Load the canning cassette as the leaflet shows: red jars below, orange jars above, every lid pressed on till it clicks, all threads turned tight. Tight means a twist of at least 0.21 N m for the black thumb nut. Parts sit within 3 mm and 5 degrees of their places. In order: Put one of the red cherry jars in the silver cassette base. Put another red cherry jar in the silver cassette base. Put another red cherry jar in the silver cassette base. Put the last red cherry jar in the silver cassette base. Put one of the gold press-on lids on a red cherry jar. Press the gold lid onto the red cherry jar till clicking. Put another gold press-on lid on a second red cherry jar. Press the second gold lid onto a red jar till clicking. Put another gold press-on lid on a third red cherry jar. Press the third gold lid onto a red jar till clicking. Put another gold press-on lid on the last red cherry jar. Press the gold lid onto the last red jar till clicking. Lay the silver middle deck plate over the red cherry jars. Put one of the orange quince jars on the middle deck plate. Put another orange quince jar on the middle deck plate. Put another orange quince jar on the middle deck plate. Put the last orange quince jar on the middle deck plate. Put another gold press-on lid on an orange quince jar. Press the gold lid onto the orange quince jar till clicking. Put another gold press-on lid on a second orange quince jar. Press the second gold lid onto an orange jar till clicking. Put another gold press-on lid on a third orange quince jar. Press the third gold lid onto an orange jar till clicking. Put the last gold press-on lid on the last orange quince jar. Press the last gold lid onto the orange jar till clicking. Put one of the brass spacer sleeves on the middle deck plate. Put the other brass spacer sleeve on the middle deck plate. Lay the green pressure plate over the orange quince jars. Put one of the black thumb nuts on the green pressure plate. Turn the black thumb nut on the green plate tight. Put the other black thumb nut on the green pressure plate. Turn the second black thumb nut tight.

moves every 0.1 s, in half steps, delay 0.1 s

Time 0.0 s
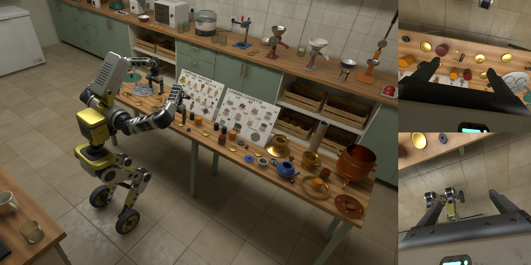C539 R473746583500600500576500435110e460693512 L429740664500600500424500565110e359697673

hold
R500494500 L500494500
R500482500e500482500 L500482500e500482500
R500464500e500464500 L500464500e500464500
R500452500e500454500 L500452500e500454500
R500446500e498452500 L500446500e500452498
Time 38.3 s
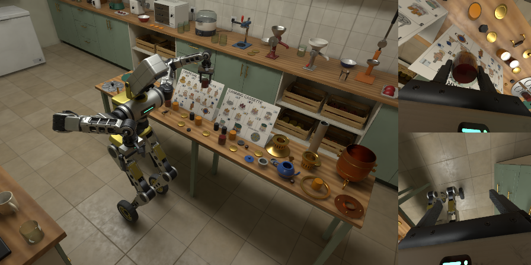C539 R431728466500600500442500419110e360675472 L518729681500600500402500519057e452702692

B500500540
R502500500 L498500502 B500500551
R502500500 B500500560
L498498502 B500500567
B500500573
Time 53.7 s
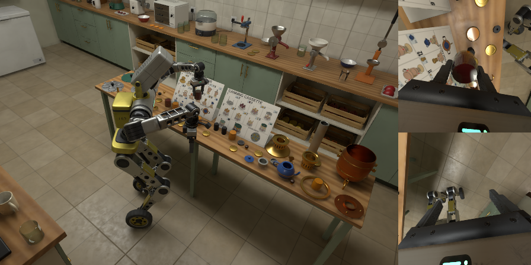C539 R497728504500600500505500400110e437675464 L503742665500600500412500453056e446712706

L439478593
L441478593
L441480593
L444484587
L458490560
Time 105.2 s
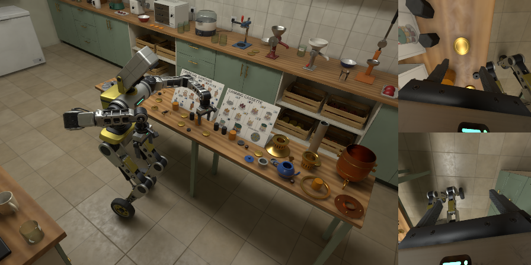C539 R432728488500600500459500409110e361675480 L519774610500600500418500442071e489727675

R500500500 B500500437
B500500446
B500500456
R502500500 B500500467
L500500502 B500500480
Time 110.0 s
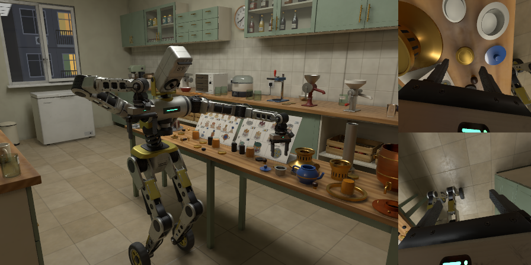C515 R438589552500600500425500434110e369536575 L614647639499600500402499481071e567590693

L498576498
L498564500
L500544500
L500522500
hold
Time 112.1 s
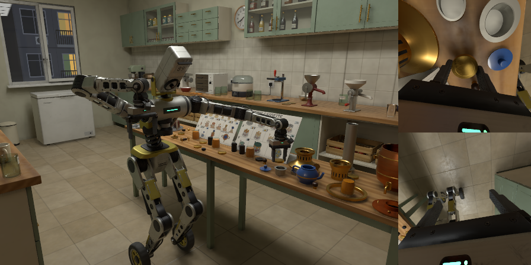C515 R438589552500600500425500434110e369536575 L614646639500600500402500481057e567590693

L461424531
L442454549
L427482561
L421498566
L420500568
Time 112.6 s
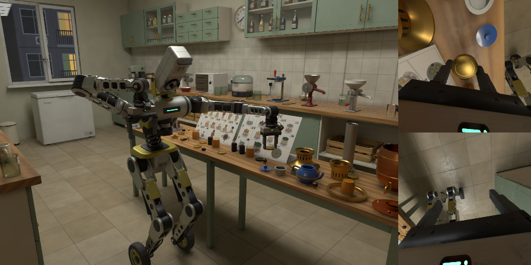C515 R438589552500600500425500434110e369536575 L598635652501600500402500481057e565585716

L420502568
L418500568500498502500
L417500566
L419500566
L421500566
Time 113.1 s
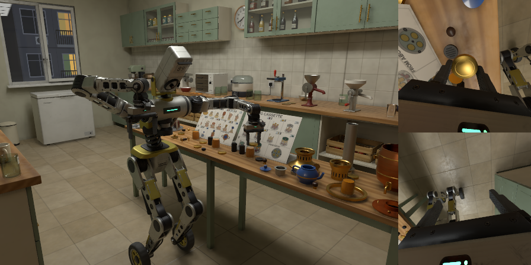C515 R438589552500600500425500434110e369536575 L577635670501600500402500480057e555578738

L425500563
L438500550
L456500536
L478502519
L493502507
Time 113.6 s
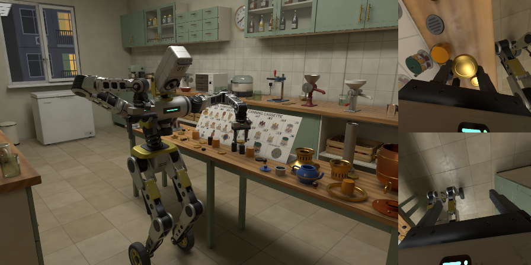C515 R438589552500600500425500434110e369536575 L563635681500600500402500480057e544571750

hold
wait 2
B498500500
B491500500
B479500500
B464500500
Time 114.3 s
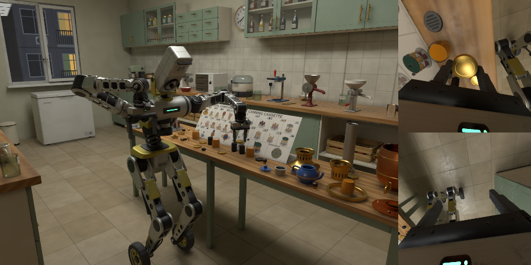C515 R437589554500600500425500434110e367536578 L562635683499600500402499480057e541571753

B451500499
B443500499
B441500499
B444500499
B451500499
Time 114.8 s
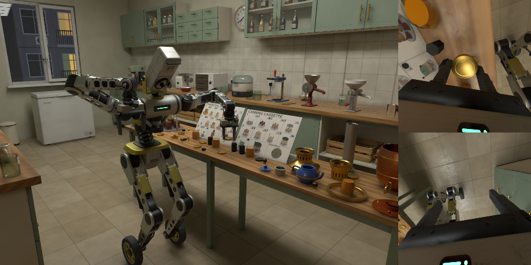C515 R418589575500600500425500434110e348536599 L544635704500600500402500480057e523571775

B462500500
B476500500
B491500501
B500500506
B502500516
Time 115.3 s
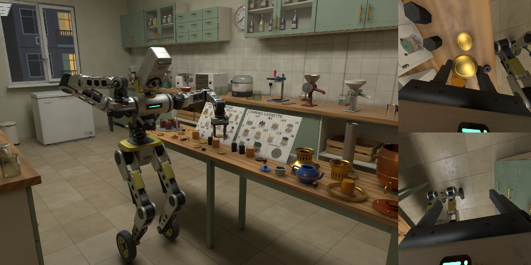C515 R409589586500600500425500434110e341536608 L534635715500600500402500480057e515571784

B501500527
B500500538
R502500500 L500500502 B499500547
B499500556
B499500563
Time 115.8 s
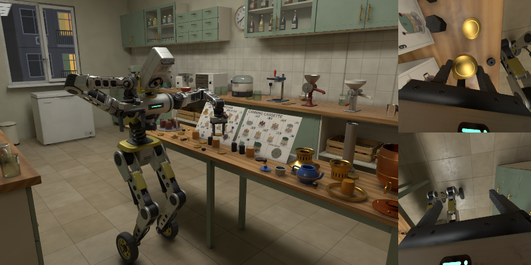C515 R424589586500600500434500425110e356536598 L532635730500600500405500468057e501571798

B500500570
R502500500 B500500575
L500500502 B500500578
B500500580
L498500500 B500500581
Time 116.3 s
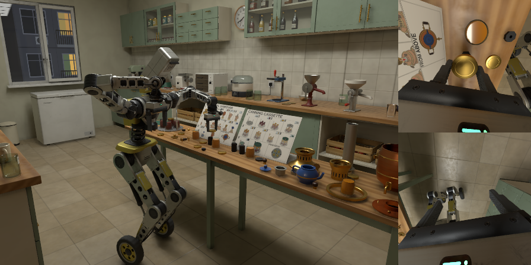C515 R455589593500600500457500410110e387536586 L520635761500600500417500444057e471570818

B500500580
B500500577
B500500573
B500500568
B500500561
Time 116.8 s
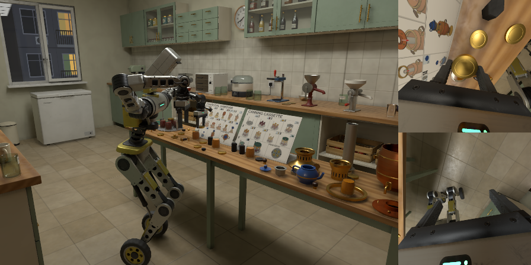C515 R484589609500600500484500401110e420536583 L498635788500600500437500422057e436570829

B500500553
R498500500 L502500500 B500500544
B500500534
B500500523
R500500498 B500500512
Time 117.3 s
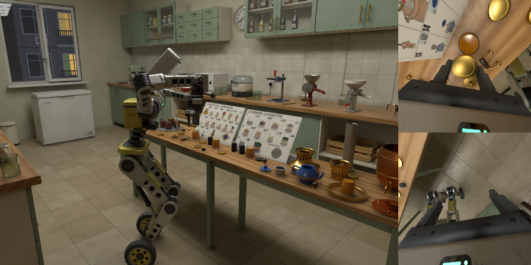C515 R499589622500600500501500400110e438536585 L483635801500600500451500413057e417571831

L502500498
R500500498
hold
hold
hold
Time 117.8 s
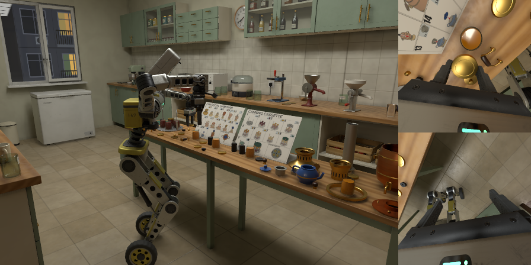C515 R500589623500600500502500400110e438536585 L482635802500600500452500412057e417571831

L495478509
L489456522
L479444547
L470444568
L463448581
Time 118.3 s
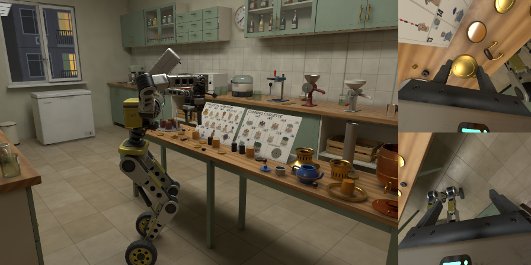C515 R500589623500600500502500400110e438536585 L478624811500600500452500412057e408567829

L460452585
L458456588e451490482
L460458589
L458464590
L457468592
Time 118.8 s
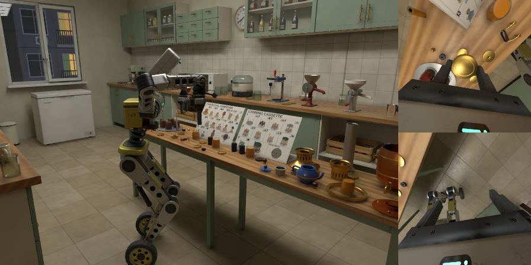C515 R500589623500600500502500400110e438536585 L467613834500600499452499412057e396563824

L457472592502502500500
L457478594
L455484596e498506500
L455490596
L457494596
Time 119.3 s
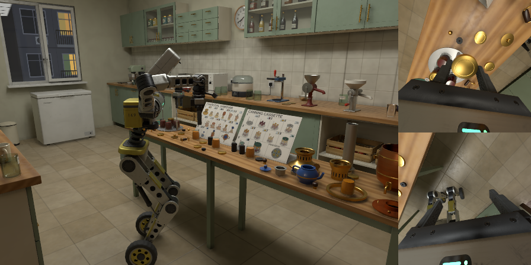C515 R500589623500600500502500400110e438536585 L455607859501600499451500413057e394563823

L457500596
L457510596
L459526592
L467550577
L475576559502502502500
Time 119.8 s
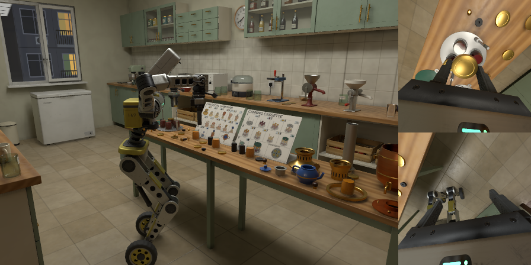C515 R500589623500600500502500400110e438536585 L444612883501600499451499413057e401564826

L486592536
L496596515
L500580504e502524504
L502558500e505520505
L502530500
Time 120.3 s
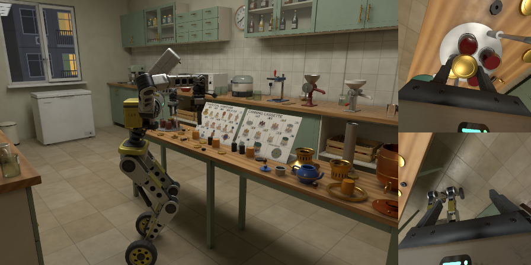C515 R500589623500600500502500400110e438536585 L442634888500600500450500413057e403570828

L500510498
hold
hold
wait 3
L515506492
L528512482
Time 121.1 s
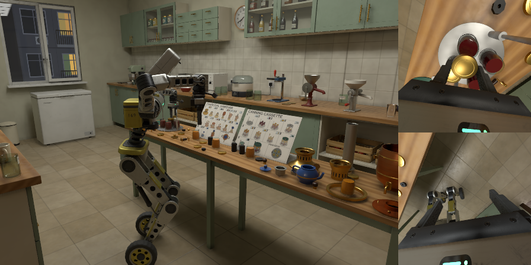C515 R500589623500600500502500400110e438536585 L443635888500600500451500413057e403570828

L534514478
L528514482
L517518490
L505520495
L502522498
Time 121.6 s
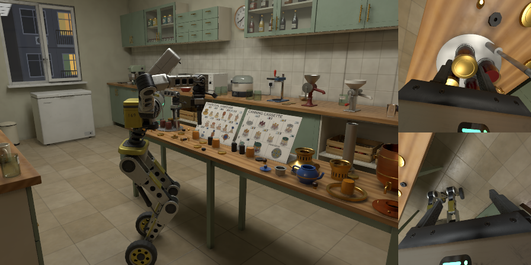C515 R500589623500600500502500400110e438536585 L449639884500600500450500413057e405570829

L502520500500500500510
hold
hold
L498500500
hold
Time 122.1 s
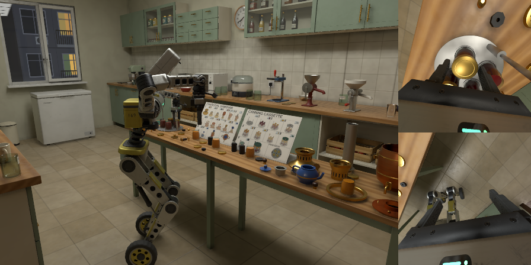C515 R500589623500600500502500400110e438536585 L449642884500600500450500413067e405571829

hold
hold
L500484500
L500470500
L500476500
hold
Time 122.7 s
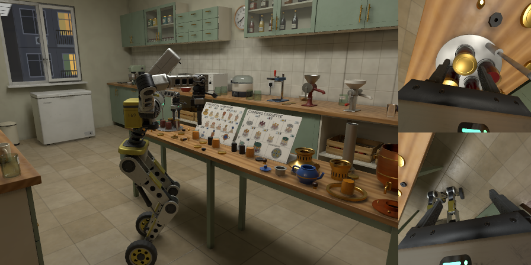C515 R500589623500600500502500400110e438536585 L449638884500600500450500413067e405570829

L500500500
L500500500500500500463
hold
hold
hold
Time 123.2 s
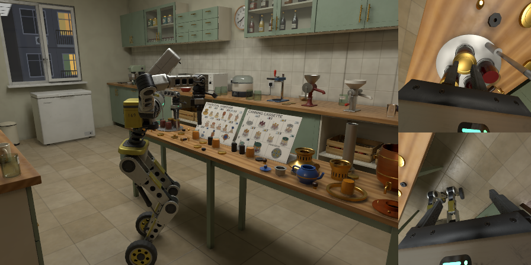C515 R500589623500600500502500400110e438536585 L449638884500600500450500413030e405570828

L500502500
L500510500
L500516500
L500512500
hold
hold
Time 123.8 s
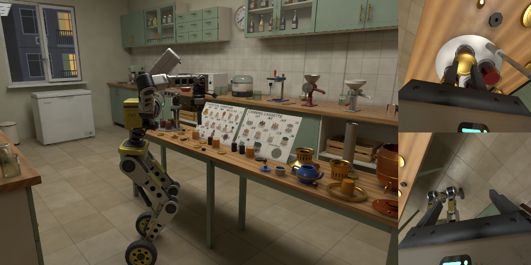C515 R500589623500600500502500400110e438536585 L449640884500600500451500413030e405570829

L500518500
L500528500
L500528500
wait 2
L500516500
L500504500
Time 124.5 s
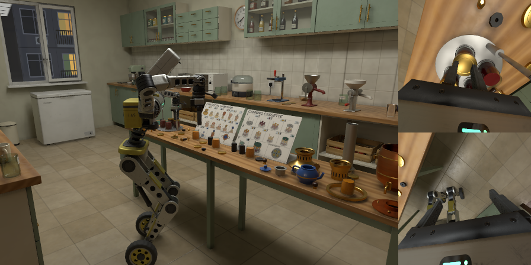C515 R500589622500600500502500400110e438536585 L449640884500600501451501413030e405570829

L500494500
L500482500
L500458500
L500438500e490498497
L500416500
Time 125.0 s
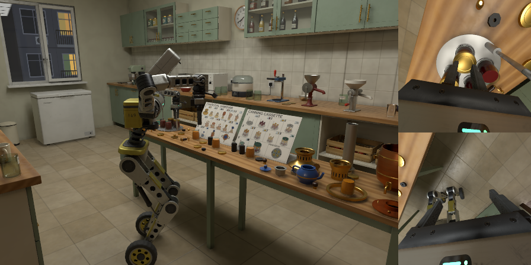C515 R500589623500600500502500400110e438536585 L449634884500600500450500413030e404569828

L502398498500500500540
L506394485500500500540
L516404468498498500524
L531440438
L546478412
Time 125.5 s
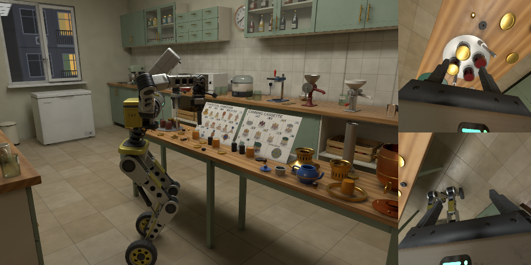C515 R500589623500600500502500400110e439536585 L452609879500600500451500413071e402565827

L550498397e477500491
L552504395e487504495
L552506395e496504498
L554506397e506504503
L554504395e513506506
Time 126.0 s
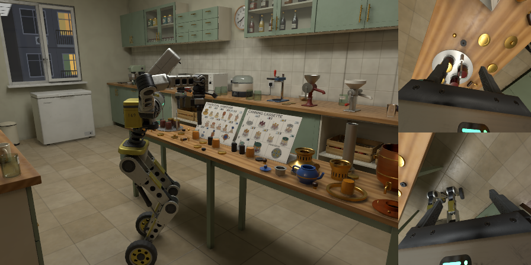C515 R500589623500600500502500400110e438536585 L465608852500600500451500413071e399565826

L554506395e527506511
L552506395e536510514
L552508397e548516516
L552508397
L552510397
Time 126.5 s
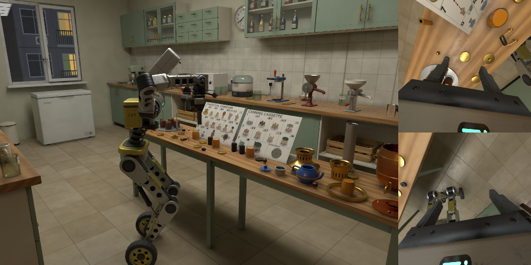C515 R500589623500600500502500400110e438536585 L478610825500600500451500413071e410569830

L552510397
L550512399
L550514399
L552516399
L552518397
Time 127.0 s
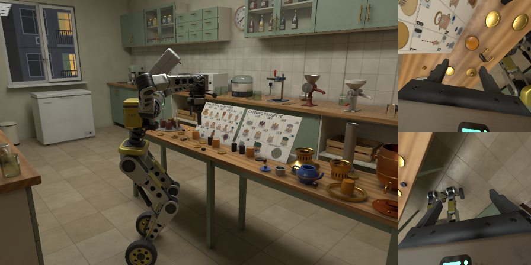C515 R500589623500600500502500400110e438536585 L492613797500600500451500413071e435577831

L550518399
L550518399e609532465
L550522399e605520455
L550524399e599502450
L550524399e590496447
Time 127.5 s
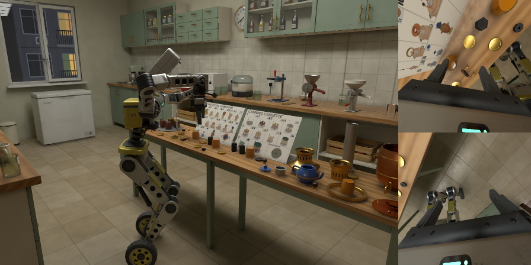C515 R500589623500600500502500400110e438536585 L505618770499600500451500413071e463584821

L550524401e585492439
L550526401e579494434
L550528401e574498429
L550528401e567508423
L550528401
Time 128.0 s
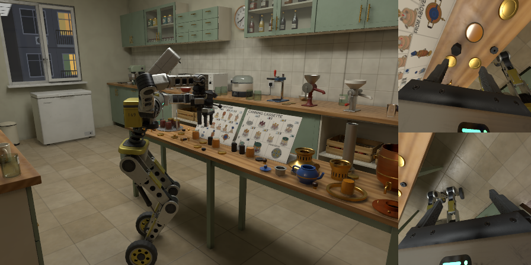C515 R500589623500600500502500400110e438536585 L519625744499600500451500413071e485584802

L550528401
L549530401
L549530401
L549534403
L548538412
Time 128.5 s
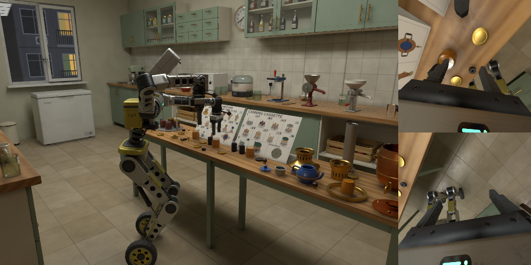C515 R500589623500600500502500400110e438536585 L532633717499600500451500413071e497587776

L533542438
L518544466
L509530489
L504512498500498498500
hold
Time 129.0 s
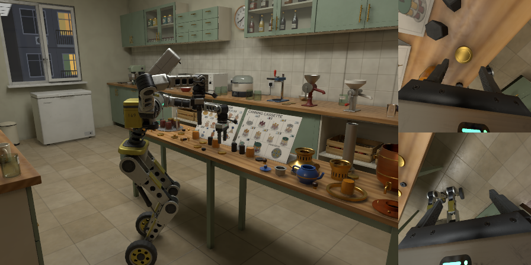C515 R500589623500600500502500400110e438536585 L538642705500600500451500413071e499589766

L500500500500500500500
hold
hold
hold
L500524502
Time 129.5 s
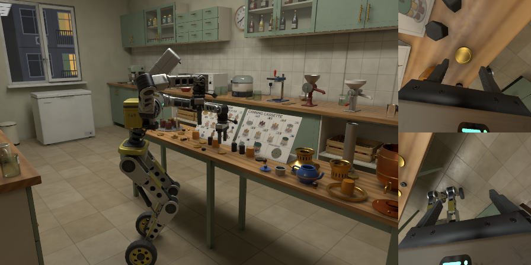C515 R500589623500600500502500400110e438536585 L538642705500600500452500413071e499589766

L500548502
L498570504
L498576504
L498566504
L500546500
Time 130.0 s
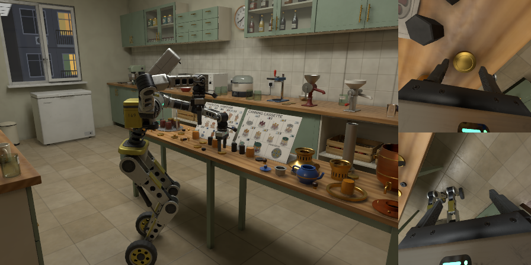C515 R500589623500600500502500400110e438536585 L538658706500600500452500413071e497597765

L500522500
L500506500
hold
L500500500500500500460
L500500500500500500460
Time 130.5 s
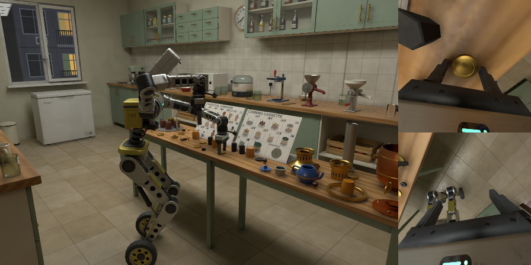C515 R500589623500600500502500400110e438536585 L538661706500600500452500413057e497598765

L500500500500500500460
L500500500500500500490
L500500500500500500490
L500500500500500500490
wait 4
L500474500
L500446500
L499418506
L492404517
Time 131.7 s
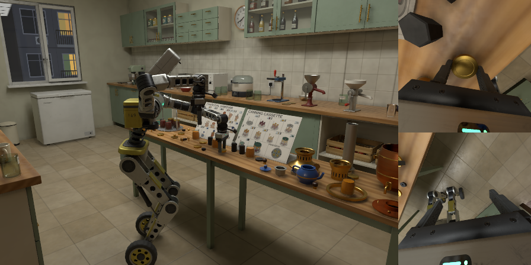C515 R500589623500600500502500400110e438536585 L538653706500600500452500412057e498594767

L484406538500504500500
L475420561
L467440580500506502500
L463458593500508502500
L460472600500508502500
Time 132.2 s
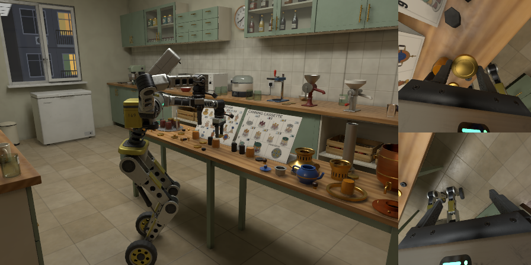C515 R500589623500600500502500400110e438536585 L532632721501600500448500414057e494586785

L458476602500506502500
L458476600500506502500
L458478600500508502500
L460478600500508502500
L460478602500506502500
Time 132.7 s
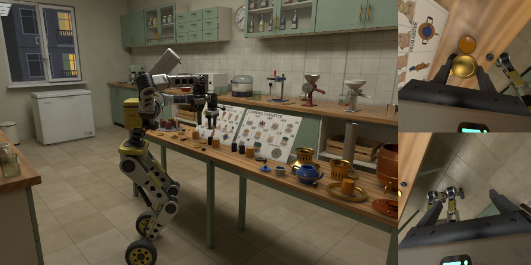C515 R500589623500600500502500400110e438536585 L521626747500600499443500418057e479583809

L460476602500506500500
L458478600500508500500
L457478598502508502500
L455478598502506502500
L453478598500506500500
